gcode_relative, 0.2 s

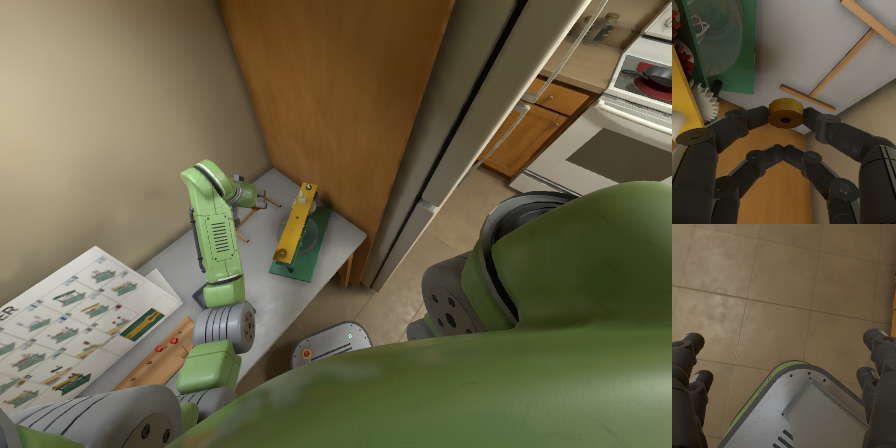R -172 -260 566, -40 -25 -88, -64 76 8, 126, tips 18 -74 147, 18 74 147, -18 74 147, -18 -74 147. L 581 76 1075, 42 -20 -89, 42 91 0, 22, tips 18 20 146, 18 -18 146, -18 -5 146, -18 6 146. Base. Head -20 60. Camera 94 -23 1661, 47 -17 -87, -34 -94 0

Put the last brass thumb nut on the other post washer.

T2 G91 G1 X14.0 Y-44.8 Z8.0 A-0.9 B-2.3 C5.6 S7.7
